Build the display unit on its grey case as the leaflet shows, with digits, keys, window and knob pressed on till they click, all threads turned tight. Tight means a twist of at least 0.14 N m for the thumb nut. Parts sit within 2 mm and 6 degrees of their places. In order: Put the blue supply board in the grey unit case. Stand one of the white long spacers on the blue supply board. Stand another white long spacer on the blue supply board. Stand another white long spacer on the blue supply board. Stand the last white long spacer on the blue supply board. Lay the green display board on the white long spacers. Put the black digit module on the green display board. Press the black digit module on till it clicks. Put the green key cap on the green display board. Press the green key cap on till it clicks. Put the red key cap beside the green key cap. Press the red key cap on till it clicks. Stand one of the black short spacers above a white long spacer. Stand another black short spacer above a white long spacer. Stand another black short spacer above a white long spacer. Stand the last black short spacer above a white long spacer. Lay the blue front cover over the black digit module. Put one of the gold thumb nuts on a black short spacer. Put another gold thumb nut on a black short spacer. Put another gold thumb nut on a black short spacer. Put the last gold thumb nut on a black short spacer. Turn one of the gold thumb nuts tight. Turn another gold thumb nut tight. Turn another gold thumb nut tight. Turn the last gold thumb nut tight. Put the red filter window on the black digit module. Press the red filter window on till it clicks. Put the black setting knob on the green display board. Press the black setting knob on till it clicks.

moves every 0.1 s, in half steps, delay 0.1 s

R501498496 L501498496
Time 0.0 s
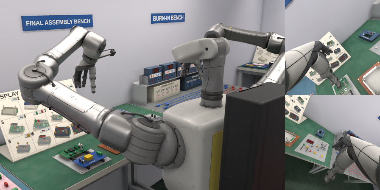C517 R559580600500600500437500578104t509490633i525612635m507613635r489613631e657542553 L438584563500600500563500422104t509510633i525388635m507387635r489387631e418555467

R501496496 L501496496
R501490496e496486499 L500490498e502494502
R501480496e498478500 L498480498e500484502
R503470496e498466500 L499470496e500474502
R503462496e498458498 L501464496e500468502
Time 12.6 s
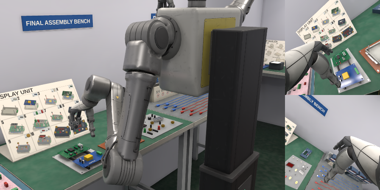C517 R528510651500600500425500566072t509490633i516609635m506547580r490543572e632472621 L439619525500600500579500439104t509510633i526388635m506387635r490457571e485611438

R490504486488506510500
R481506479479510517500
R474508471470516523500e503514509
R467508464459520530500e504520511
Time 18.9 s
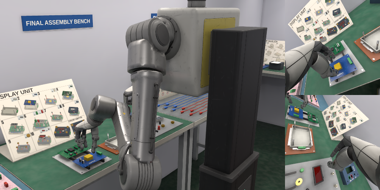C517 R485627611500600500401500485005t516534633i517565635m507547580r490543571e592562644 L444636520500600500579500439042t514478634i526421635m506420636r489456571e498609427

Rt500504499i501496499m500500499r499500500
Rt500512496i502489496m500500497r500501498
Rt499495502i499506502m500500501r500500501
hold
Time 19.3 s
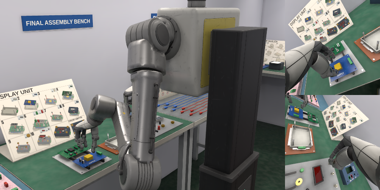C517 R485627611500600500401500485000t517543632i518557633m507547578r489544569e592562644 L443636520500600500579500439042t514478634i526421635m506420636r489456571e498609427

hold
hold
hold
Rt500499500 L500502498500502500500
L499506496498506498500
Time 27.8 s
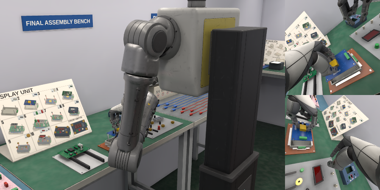C517 R485627612500600500401500485007t516534634i517567635m507547580r489543571e592562644 L473635565497600501575503434021t516468634i526431635m506431635r488453560e486616466

L500510498t499481494
L500510498t499481494
L501510496t499481494
L501510496t499481494
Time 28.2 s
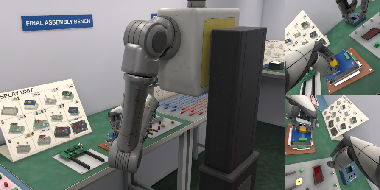C517 R485627612500600500401500485007t516534634i517567635m507547580r489543571e592562644 L473638565497600501575503434021t516468634i526431635m506431635r488453560e486616465

L501510496t499481494
L500508498t499481494
L500508498t499481494
L500510498t499481494
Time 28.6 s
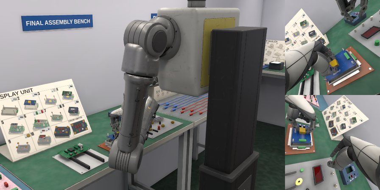C517 R485627612500600500401500485007t516534634i517567635m507547580r489543571e592562644 L473640565497600501575503434021t516468634i526431635m506431635r488453560e486616464

L501512496t499481494
L501510496t499481494
L500508498t499481494
L500508498t499481494m500510496
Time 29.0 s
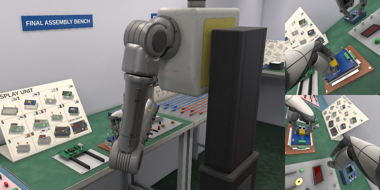C517 R485627612500600500401500485007t516534634i517567635m507547580r489543571e592562644 L473642565497600501575503434021t516468634i526431635m506431635r488453560e487616463

L500510498t499481494
L500510498t499481494e492498499
L500510498t499481494
L498508498t499481494
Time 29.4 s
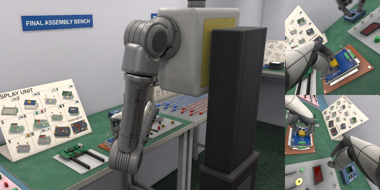C517 R485627612500600500401500485007t516534634i517567635m507547580r489543571e592562644 L473644565497600501575503434021t516468634i526431635m507431635r488453560e486616463

L499510496t499481494
L501510496t499481494
L500508498t499481494
Lt499481494
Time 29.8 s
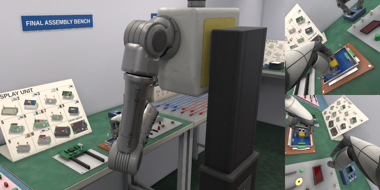C517 R485627612500600500401500485007t516534634i517567635m507547580r489543571e592562644 L473647565497600501575503434021t516468634i526431635m507431635r488453560e486616462

L500498498t499481494
Lt499481494
Lt498481494
Lt499490498i499505499m500505498
Lt500499500i500501500m500501500
Lt500501500i500499500m500499500
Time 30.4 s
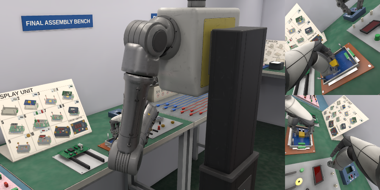C517 R485627612500600500401500485007t516534634i517567635m507547580r489543571e592562644 L473647565497600501575503434022t515468634i526430635m507431635r488453560e486616462

L500500498
Lt500501500i500499500m500499500
Li500499500m500499500
Lt499504500i500496500m500496500
Lt499505500
Li500498500
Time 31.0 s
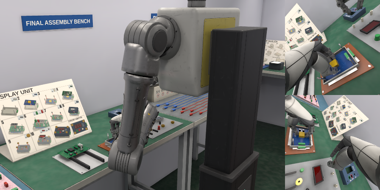C517 R485627612500600500401500485007t516534634i517567635m507547580r489543571e592562644 L473647565497600501575503434026t515470634i526428635m507428636r488453560e486616462

Lt499504500
R498496498500502500500 L501492496t499505500i500498500m500497500r500501503
R496494501500508500500 L501476496t498510500i500494500m500494500r500501505
R490500509500520502500 L500456498t498510500i500491500m500491500r500501506
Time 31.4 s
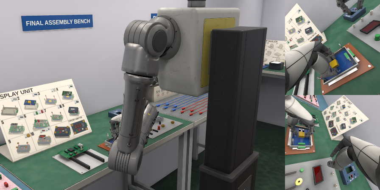C517 R485627612500600500401500485007t516534634i517567635m507547580r489543571e592562644 L473647565497600501575503434034t514475634i526425635m507424636r488453561e486616462

R483514517501536504500 L500438498t499509500i500489500m500490500r501501506
R478530525501548506500 L493436495500504500500t499508500i500489500m500489500r501501505e482498521
R473544528501556506500 L481446491498510500500t499509500i500489500m499489500r500502504e466494509
R474546524501552504500 L458462483498524500500t498510500i500489500m499489500e440486484
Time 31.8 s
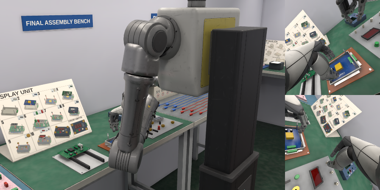C517 R481630615498600500400498508007t516534634i517567636m507547580r489543571e592571639 L472636565497600501574503433058t512487634i526412635m507412636r489455569e485616465

R479540517504538503500 L432470472500538498500t498511500i500489500m500489500r500501501e408472456
R488528508504524503500 L411474463500552498500
R496512501 L401476459500558498500
L401482459498558498500
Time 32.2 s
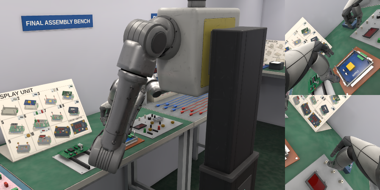C517 R477639620495600501407495536007t516534634i517567636m507547580r489543571e590585629 L457629559498600501551502414086t510500634i526398635m507398636r489457571e461607453

L403486462498556498500
L411490465500552498500
L418494468500548498500
L436500473500536498500
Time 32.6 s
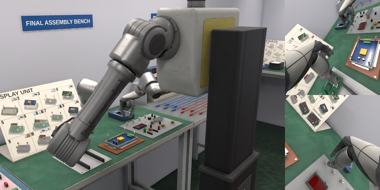C517 R477639620495600502407495536007t516534634i517567636m507547580r489543571e590585629 L438626552499600500514500401087t510501634i526398635m507398636r489457571e439589439

L456506483500524498500
L479508490500512498500
hold
L498500498
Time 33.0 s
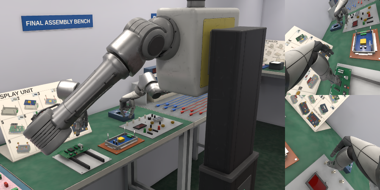C517 R477639620495600502407495536007t516534634i517567636m507547580r489543571e590585629 L430627549500600500498500400087t510501634i526398635m507398636r489457571e434582436

hold
hold
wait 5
L504498501
hold
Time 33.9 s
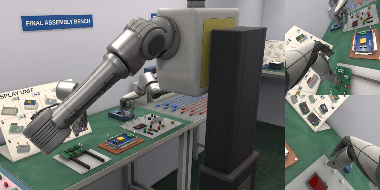C517 R477639620495600502407495536007t516534634i517567636m507547580r489543571e590585629 L430628549500600500499500400087t510501634i526398635m507398636r489457571e434582436

hold
hold
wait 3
R502508500
R502518500
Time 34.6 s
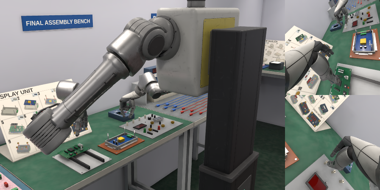C517 R477639620495600502407495536007t516534634i517567636m507547580r489543571e590585629 L430627549500600500499500400087t510501634i526398635m507398636r489457571e434582437

R502532500
R502536498
R502534498
R502522500t500502500i500498500
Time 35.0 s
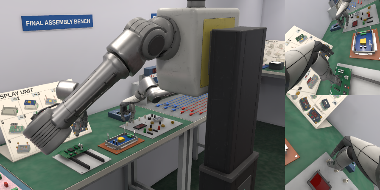C517 R477646620495600502407495536007t516534634i517567636m507547580r489543571e590587627 L430628549500600500499500400087t510501634i526398635m507398636r489457571e434582437

R502510500t501505500i500495500
Rt501505500i500495500
Rt501505500i501495500
Rt500503499i500496499m500500499r500500499
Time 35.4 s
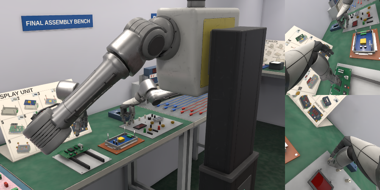C517 R477648620495600502407495536000t517538635i517562636m507547580r489543571e590588625 L430628549500600500499500400087t510501634i526398635m507398636r489457571e434582437

Rt500507497i501492497m500500497r500500497
Rt500508497i501492497m500500496
Rt500509498r500500497
Rt500508498m500500497r500500497
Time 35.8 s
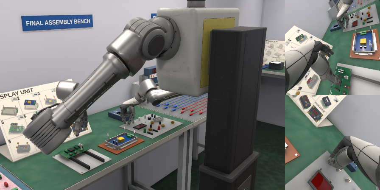C517 R477648620495600502407495536000t517539634i517560635m507548577r489543569e590588625 L430628549500600500499500400087t510501634i526398635m507398636r489457571e434582437

Rt500508498m500500497r500500497
Rt500508498m500500497r500501497
Rt500508498m500500497r500501497
R500486498
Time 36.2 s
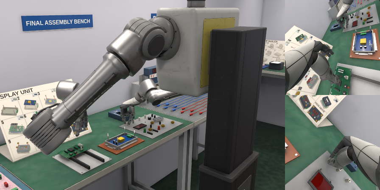C517 R477648620495600502407495536000t517539634i517560635m507548573r489544564e590588625 L430628549500600500499500400087t510501634i526398635m507398636r489457571e434582437

R499472494t500508497m500500497r500501497
R494466477
R489466456t500508497m500500497r500501498e478502500
R480464428e461514490
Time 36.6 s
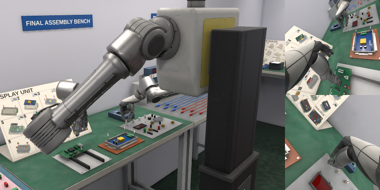C517 R476643617495600502407495536000t517540634i517561635m507548570r489545561e589588626 L430628549500600500499500400087t510501634i526398635m507398636r489457571e434582437

R472464410t500508498m500501498r500501499e449526477
R467468395e439534466
R465470391e432536460
R466470389
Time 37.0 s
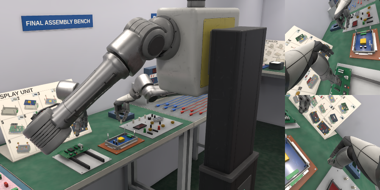C517 R470636598495600502407495536000t517540634i517561635m507549568r489546560e580593622 L430627549500600500499500400087t510501634i526398635m507398636r489457571e434582437

R467472391
R467476391
R469480392e424524443
R471488404
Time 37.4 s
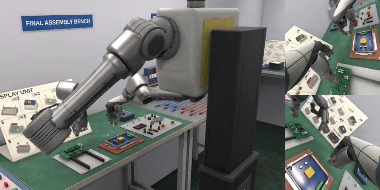C517 R462631573495600502407495536000t517540634i517561635m507549568r489546560e562601608 L430628549500600500499500400087t510501634i526398635m507398636r489457571e434582437

R478496423
R488508451
R496514477
R501512492
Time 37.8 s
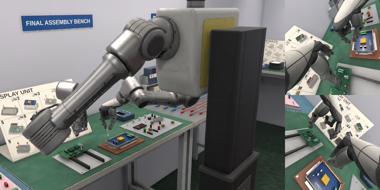C517 R458632562495600502407495536000t517540634i517561635m507549568r489546560e555604600 L430628549500600500499500400087t510501634i526398635m507398636r489457571e434582437

R502504498
R502500500
hold
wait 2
R504498503
